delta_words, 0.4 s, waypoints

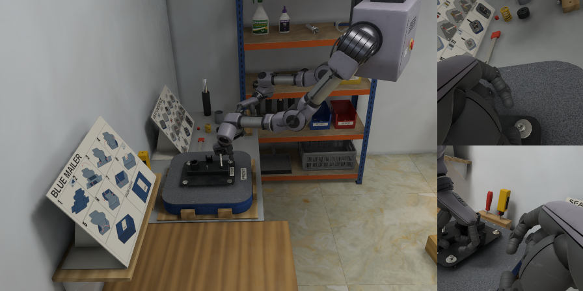R 57 921 1705, -22 82 -53, -92 -36 -18, 11, tips 16 28 109, 22 64 110, 5 43 74, -11 40 66, -27 38 60. L -26 1021 1541, 18 98 3, 45 -5 -89, 13, tips 16 -27 108, 23 -66 109, 5 -44 74, -11 -40 66, -27 -38 59. Base. Camera 1143, -4 52 85, 100 7 0

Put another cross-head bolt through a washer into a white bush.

R right 0 open 1t500500500i500500500m500500500r500500500l500500500 L up 72 near 20 tipnear 1 ccw 3t500499500i500500500m500500500r500500500l500500500 B500500500
